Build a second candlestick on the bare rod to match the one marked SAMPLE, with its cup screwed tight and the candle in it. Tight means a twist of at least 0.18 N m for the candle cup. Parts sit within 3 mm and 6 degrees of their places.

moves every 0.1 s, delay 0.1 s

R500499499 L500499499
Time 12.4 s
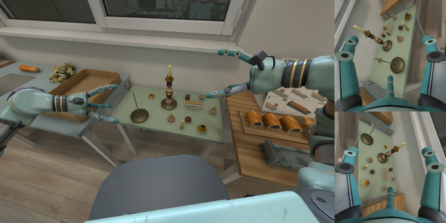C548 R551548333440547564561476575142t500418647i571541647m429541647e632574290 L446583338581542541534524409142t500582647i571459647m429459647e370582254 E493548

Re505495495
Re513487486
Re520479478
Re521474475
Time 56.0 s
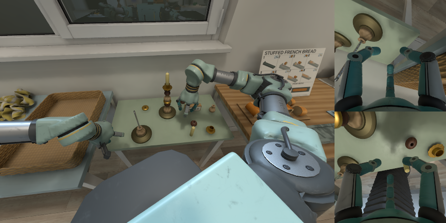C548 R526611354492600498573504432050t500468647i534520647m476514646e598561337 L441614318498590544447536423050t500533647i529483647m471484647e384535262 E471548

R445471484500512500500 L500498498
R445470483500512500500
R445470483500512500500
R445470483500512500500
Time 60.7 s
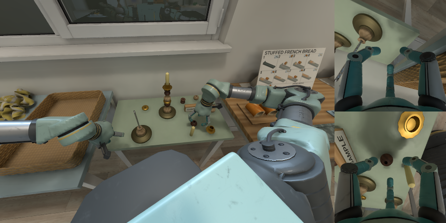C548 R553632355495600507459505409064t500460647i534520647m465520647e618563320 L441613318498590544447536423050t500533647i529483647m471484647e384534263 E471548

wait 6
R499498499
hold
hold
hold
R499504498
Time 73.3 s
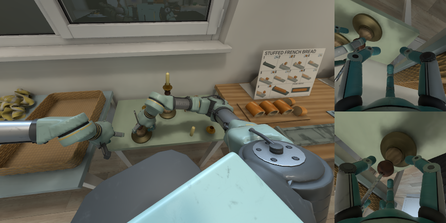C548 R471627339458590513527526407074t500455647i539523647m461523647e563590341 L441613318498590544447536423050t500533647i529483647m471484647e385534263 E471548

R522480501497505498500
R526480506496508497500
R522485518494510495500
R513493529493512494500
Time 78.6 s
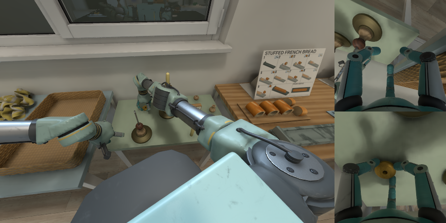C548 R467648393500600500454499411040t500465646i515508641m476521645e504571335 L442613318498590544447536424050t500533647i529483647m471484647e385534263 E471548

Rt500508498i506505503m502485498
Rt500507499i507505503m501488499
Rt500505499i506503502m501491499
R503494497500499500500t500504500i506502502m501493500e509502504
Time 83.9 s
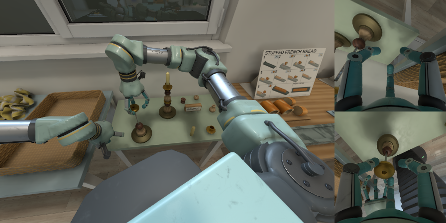C548 R470590341499600499563500422052t500463647i526514646m470519647e539544350 L442613318498590544447536424050t500533647i529483647m471484647e385534263 E471548

R501506499t500506499i498499500m506493498
R501505499t500508498i494497498m510491496
R501504499t500510498i492495498m512490496
Rt500509498i495497498m509491496
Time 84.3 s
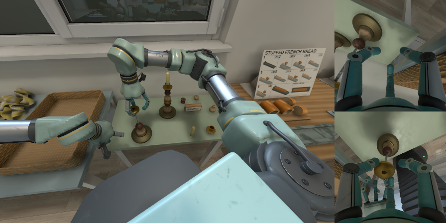C548 R470593341499600498563500422049t500464647i523514645m471519647e540546350 L442613318498590544447536424050t500533647i529483647m471484647e385534263 E471548

Rt500507498i501500500m506491498
Rt500506499i504502502m503492499
Rt500505499i505503502m502493499
R500499499t500504499i504503501m502494499
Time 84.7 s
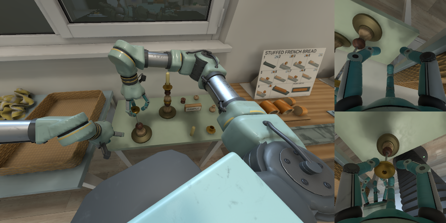C548 R470593341499600498563500422048t500464647i522513645m471519647e540547350 L442613318498590544447536424050t500533647i529483647m471484647e385534263 E471548

R500500499t500503499i504502501m502495499
R500506499
R500513499
R501520499500500501500t500507499i497498499m506493498
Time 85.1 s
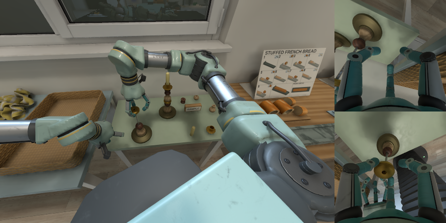C548 R470595341499600498563500422052t500463647i526515646m470519647e540548350 L442613318498590544447536424050t500533647i529483647m471484647e385534263 E471548

R501521499500500503500t500509498i494497498m509491497
R502516499499500509500m510490497
R502509499498500515500t500507498i497499499m507491497
R504505499497500520500t500506499i501501501m505492498e536536498
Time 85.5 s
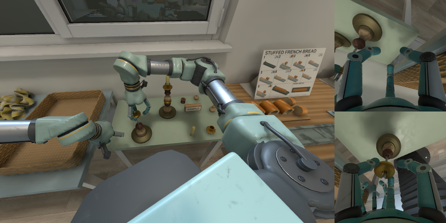C548 R470602341492600497563503422048t500464647i521513644m472519647e545556351 L442613318498590544447536424050t500533647i529483647m471484647e385534263 E471548

R504504499497500522500t500505499i503502501m503493498e538538495
R503508499497500521500t500504499i504502501m501494499e536540492
R502513500497500518500i504502501m501495499e531538490
R501523499498500511500t500504499
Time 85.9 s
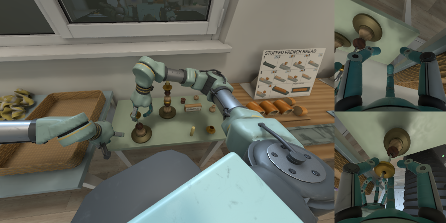C548 R470605341467594494560516422050t500463647i524514645m471519647e558570348 L441613318498590544447536424050t500533647i529483647m471484647e385534263 E471548

R500531499
R500533499t500506499i498499499m506493498
R500529499t500508498i496497498m508491497
R500521499i495497498m509491497
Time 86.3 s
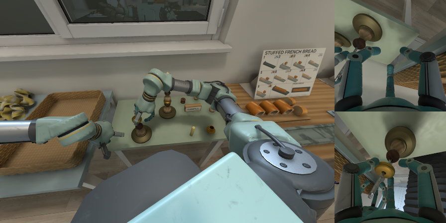C548 R470616341460592492559519422051t500464647i525515646m470519647e562579345 L441613318498590544447536423050t500533647i529483647m471484647e385534263 E471548

R500515499i497498499m507492497
R500510499t500507498i500500501m506492498
R501506498t500506499i502501501m504493499
R501503498t500505499i503502501m503494499
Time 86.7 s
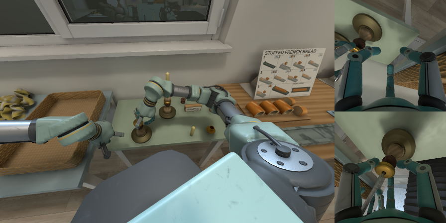C548 R470622341460592492559519422048t500464647i522513645m471519647e562582344 L441613318498590544447536423050t500533647i529483647m471484647e385534263 E471548

Rt500504499i503502501m503494499
R500499499t500504499i503502501m503495499
Rm502496499
Rt500506499i499500500m505494499
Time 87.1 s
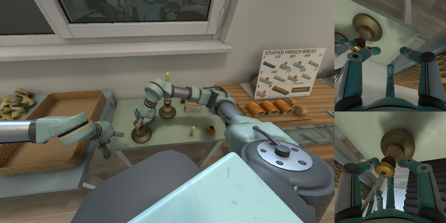C548 R470622341460592493559519422052t500463647i526515646m470519647e563582344 L441613318498590544447536424050t500533647i529483647m471484647e385534263 E471548

Rt500507499i497498499m507492498
Rt500508498i496497498m509491497
Rt500504499i499499499m504496498
Rt500499500i502501501m499500500
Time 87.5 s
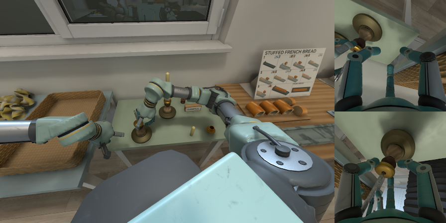C548 R470622341460592492559519422049t500464647i523513645m471519647e562582344 L441613318498590544447536424050t500533647i529483647m471484647e385534263 E471548

Rt500498500i504503501m498501500
Rt500497500i505503501m497501500
Rt500496500i505503501m496501500
Rt500492500i511506501m493503500
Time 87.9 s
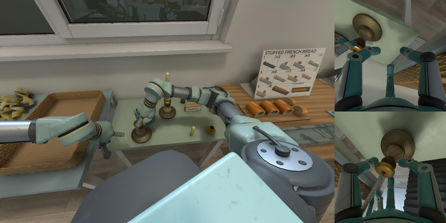C548 R470622341460592492559519422057t500460647i527516646m468520647e562582344 L441613318498590544447536423050t500533647i529483647m471484647e385534263 E471548

Rt500494500i511506501m493503500
Ri509505500m495502500
Ri505503500
hold
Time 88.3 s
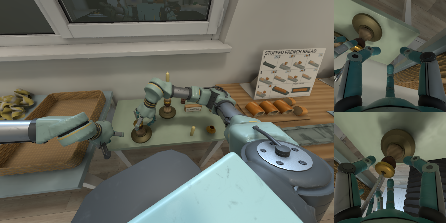C548 R470622341460592493559519422073t500455647i538522647m462523647e562582344 L441613318498590544447536424050t500533647i529483647m471484647e385534263 E471548

hold
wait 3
R503495500501499500500
R509489501503496499500
R520482503505492497500
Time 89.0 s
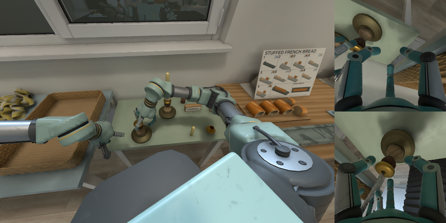C548 R471621341461592493560520423074t500455647i538522647m462523647e563581345 L442613318498590544447536423050t500533647i529483647m471484647e385534263 E471548

R534478507508488494500
R546479511510484492500
R554483514511482491500
R557490515510480491500
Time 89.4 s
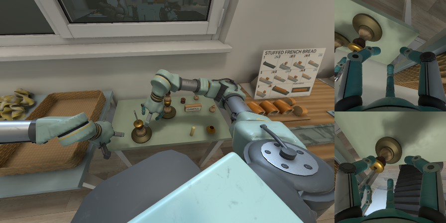C548 R486614345469595498575522438074t500455647i538522647m462523647e574570346 L442613318498590544447536424050t500533647i529483647m471484647e385534263 E471548

R559495516510480490500
R559498517510480490500
R558499518509479489500
R557500520509479488500
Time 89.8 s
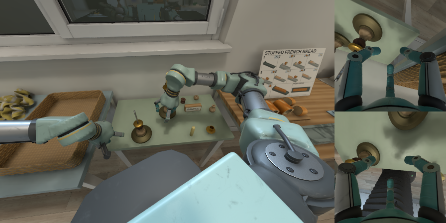C548 R508613352481598503591519462074t500455647i538522647m462523647e589561342 L441613318498590544447536424050t500533647i529483647m471484647e384534263 E471548

R557500521508478487500
R556501523508477487500
R556502524507476487500
R555503524506477486500
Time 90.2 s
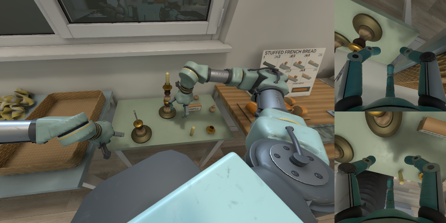C548 R529614361495599510599506491074t500455647i538522647m462523647e600555337 L441613318498590544447536424050t500533647i529483647m471484647e384534263 E471548

R555504524506477486500
R555504524505477485500
R555504524504478485500
R555504525503479485500
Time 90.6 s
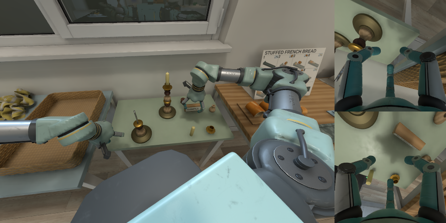C548 R550616371509598516597488519074t500455647i538522647m462523647e608552331 L441613318498590544447536423050t500533647i529483647m471484647e384534263 E471548

R555505524502480486500
R555506524502480486500
R553507523501480485500
R547510521501481485500
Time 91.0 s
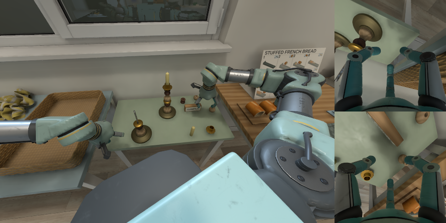C548 R571619380521595522586471543074t500455647i538522647m462523647e614551326 L441613318498590544447536423050t500533647i529483647m471484647e384534263 E471548

R539512517500483486500
R528513512500486489500
R517511507500489492500
R508508503500493495500
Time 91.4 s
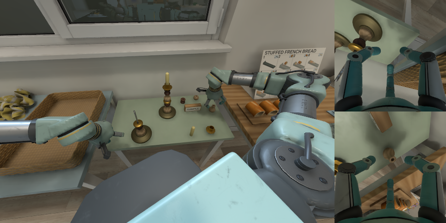C548 R582624386530592526571460558074t500455647i538522647m462523647e616552324 L441613318498590544447536423050t500533647i529483647m471484647e384534263 E471548

hold
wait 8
R499498499
hold
R499497499
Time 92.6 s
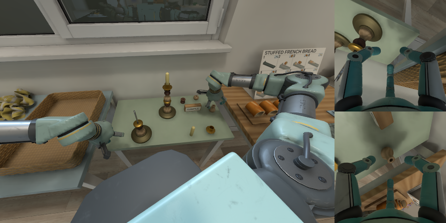C548 R583625386531591527569458560074t500455647i538522647m462523647e615553324 L441613318498590544447536423050t500533647i529483647m471484647e384534263 E471548

hold
hold
hold
R501504499t500505500i496498500m504498500
R502511500501500499500t500512500i490494500m510494500
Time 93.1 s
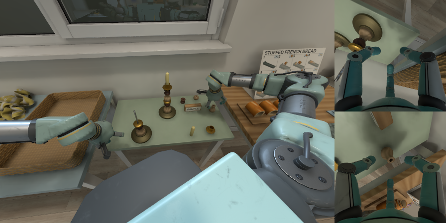C548 R583625386531591527569458560074t500455647i538522647m462523647e615553324 L441613318498590544447536423050t500533647i529483647m471484647e384534263 E471548

R504519501t500512500i490494500m510494500
R504524502t500505500i496498500m504497500
R504524502t500505498i494496498m506496498
R503521502t500504500i497498500m503498500
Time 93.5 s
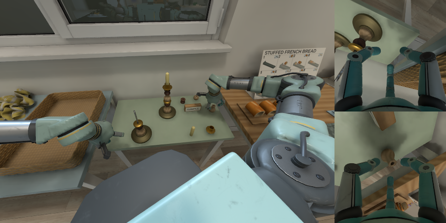C548 R585633387532590528568457559054t500465647i530517647m470517647e614555326 L441613318498590544447536423050t500533647i529483647m471484647e384534263 E471548

R503515501t500505499i495497499m505497499
R502509501t500508498i490495497m510494497
R501504500t500502500i498499500m502499500
Rt500506499i493496498m507496498
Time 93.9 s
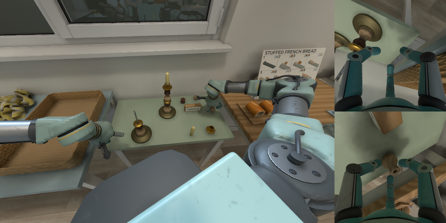C548 R586639388532590528568457559037t500473645i523513645m477513645e613557326 L441613318498590544447536423050t500533647i529483647m471484647e384534263 E471548

Rt500497502i504502502m496503502
Rt500497501
Ri505503502
Ri496498501m503498501
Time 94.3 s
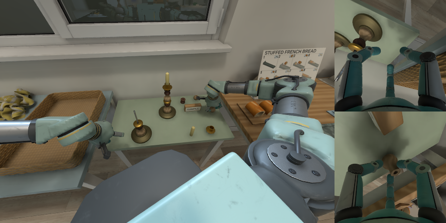C548 R586639388532590528568457559041t500471647i524514646m476514646e613557326 L441613318498590544447536423050t500533647i529483647m471484647e384534263 E471548

Ri496498501m503498501
hold
Ri496498501m504497501
Ri495497500m504497500
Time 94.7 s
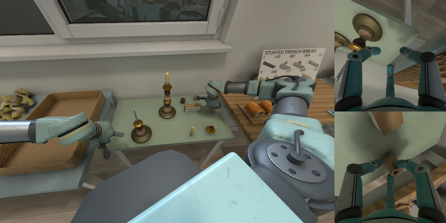C548 R586639388532590528568457559038t500470647i521512647m478513647e613557326 L441613318498590544447536423050t500533647i529483647m471484647e384534263 E471548

Rm505497500
Ri495497499m506497499
Ri493496498m507497498
Ri492497497
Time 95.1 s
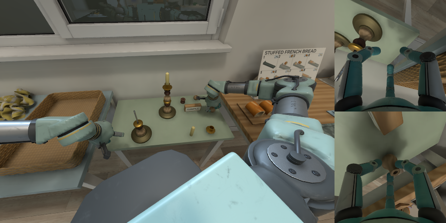C548 R586639388532590528568457559033t500470647i519510648m481510648e613557326 L441613318498590544447536423050t500533647i529483647m471484647e384534263 E471548

Ri491497496
Ri490498496
Ri490499496
Ri490500496
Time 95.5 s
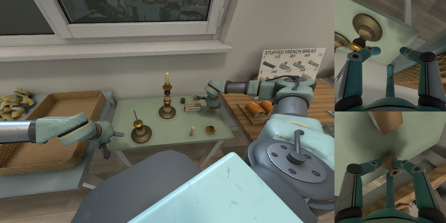C548 R586639388532590528568457559031t500470647i517508647m481509648e613557326 L441613318498590544447536423050t500533647i529483647m471484647e384534263 E471548

hold
R499497498
R498490498499498500500
R496480497499495501500
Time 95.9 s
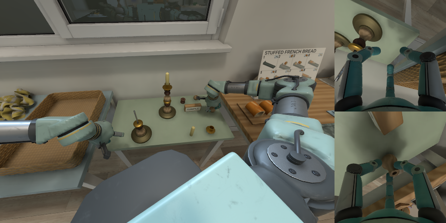C548 R586639388532590528568457559031t500470647i516509646m480509648e613557326 L441613318498590544447536423050t500533647i529483647m471484647e384534263 E471548

R488466494497490501500
R479458488496486501500
R465456483495483502500
R455460478495481502500
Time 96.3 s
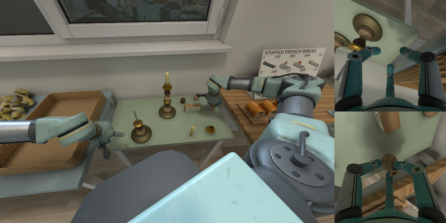C548 R580627385527592528560461570031t500470647i516509646m479509648e615553324 L441613318498590544447536423050t500533647i529483647m471484647e384534263 E471548

R448466475495480502500
R445471473496480502500
R444473473496480502500e482490517
R443474473497479502500e478489519 Le501500501
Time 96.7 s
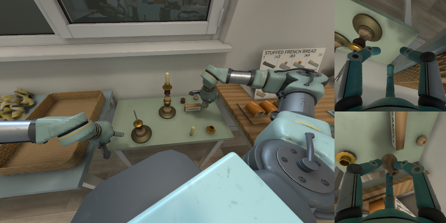C548 R561615377517594529542467585031t500470647i516509646m479509648e612550328 L441613318498590544447536423050t500533647i529483647m471484647e384534263 E471548

R443474474497478502500
R443475473497478502500
R443474474498477502500
R443474474499477502500
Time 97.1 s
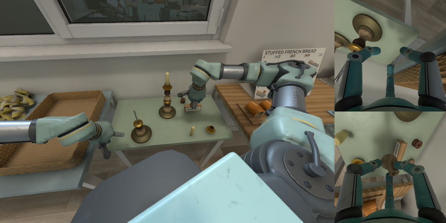C548 R540606368507596529517470594031t500470647i516509646m479509648e603546335 L441613318498590544447536423050t500533647i529483647m471484647e384534263 E471548

R443474474500476502500
R443474474500476502500
R443474474500477502500
R442474474501478503500
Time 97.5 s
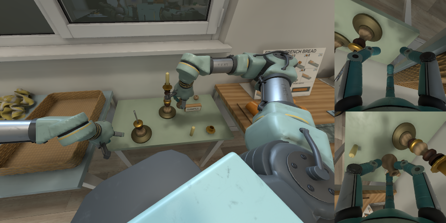C548 R519597359496596529489471595031t500470647i516509646m479509648e589541342 L441613318498590544447536423050t500533647i529483647m471484647e385534263 E471548

R443474474502478503500
R443474473502478503500
R443474473503479502500
R444475473503480502500
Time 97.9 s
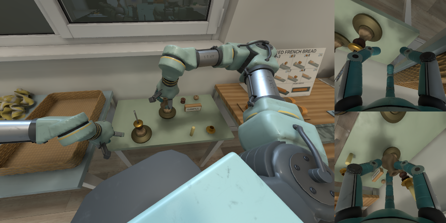C548 R498588349485595529464468588031t500470647i516509646m479509648e572535347 L441613318498590544447536423050t500533647i529483647m471484647e385534263 E471548

R445477474504480502500
R448480476505480502500
R454485481505481502500
R463491486505482502500
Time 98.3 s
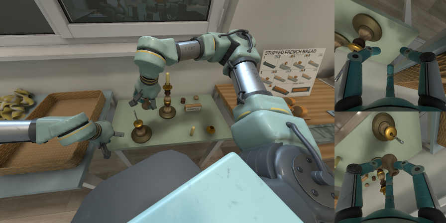C548 R478581341476593529444463574031t500470647i516509646m479509648e555529349 L442613318498590544447536423050t500533647i529483647m471484647e385534263 E471548

R475498492504486502500
R485502497503490502500
hold
R498501500
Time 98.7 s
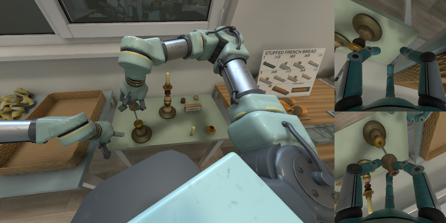C548 R469580338470591529434458562031t500470647i516509646m479509648e551529349 L442613318498590544447536424050t500533647i529483647m471484647e385534263 E471548

hold
hold
hold
R501498499500499500500
hold
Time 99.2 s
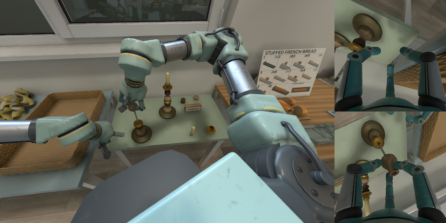C548 R468581338469591528433458562031t500470647i516509646m479509648e551529349 L442613318498590544447536424050t500533647i529483647m471484647e385534263 E471548

hold
hold
R500499499
hold
R501500499
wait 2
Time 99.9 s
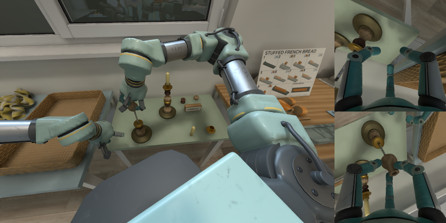C548 R468581338469591528433458561031t500470647i516509646m479509648e551530349 L442613318498590544447536424050t500533647i529483647m471484647e385534263 E471548

hold
R499501499503500498500
R499503499505500497500
R498505499505500497500
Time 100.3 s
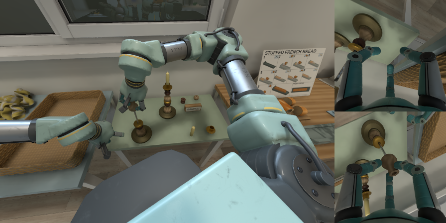C548 R468582338471591531432458560031t500470647i516509646m479509648e549529349 L441613318498590544447536423050t500533647i529483647m471484647e385534263 E471548

R499506499503500498500
R500507499e494507501
R501507498501500499500e496509502
hold
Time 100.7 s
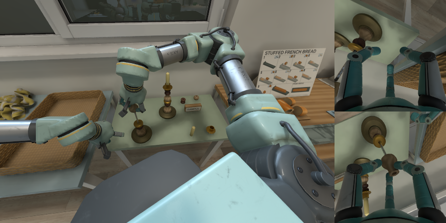C548 R468585339473590533431458559031t500470647i516509646m479509648e547530349 L442613318498590544447536424050t500533647i529483647m471484647e385534263 E471548

hold
R500499499
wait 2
R501506499
R501514500
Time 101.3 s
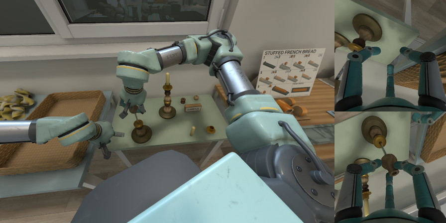C548 R468585339473590534431457559031t500470647i516509646m479509648e547531349 L442613318498590544447536424050t500533647i529483647m471484647e385534263 E471548

R501526500
R501534499
R501538499
R500536499500500501500
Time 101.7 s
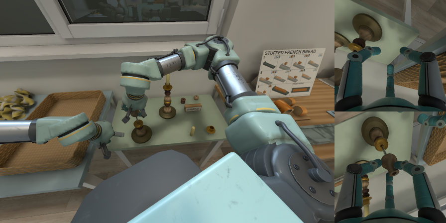C548 R468595339473590534431457559031t500470647i516509646m479509648e546538350 L442613318498590544447536424050t500533647i529483647m471484647e385534263 E471548

R501529499
R501523499
R501515499
R501510499
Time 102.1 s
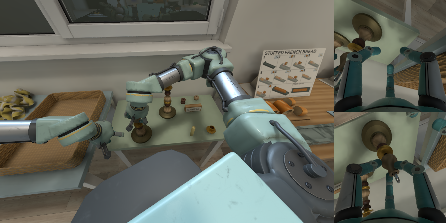C548 R468606339472590533431457559031t500470647i516509646m480509648e546544351 L442613318498590544447536423050t500533647i529483647m471484647e385534263 E471548

hold
R501501500
hold
hold
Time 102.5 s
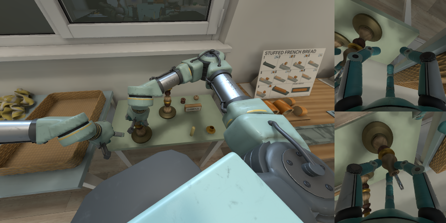C548 R468608339472590533431457559031t500470647i516509646m480509648e546545351 L442613318498590544447536424050t500533647i529483647m471484647e385534263 E471548

hold
Ri495499498m504500499
Ri499500500m500499500
Rt500498500i501501500m499501500
R500499499t500497500i502502500m497502500
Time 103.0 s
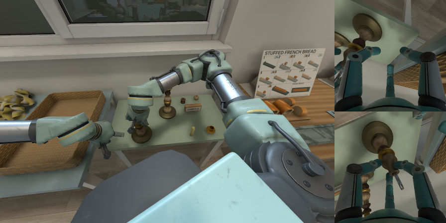C548 R468608339472590533431457559032t500470647i517509647m479508648e546545351 L442613318498590544447536424050t500533647i529483647m471484647e385534263 E471548

Rt500495500i503502500m496503500
Rt500492500i510507499m490507499
Rt500492500i513508500m489508499
Rt500496500m492507499
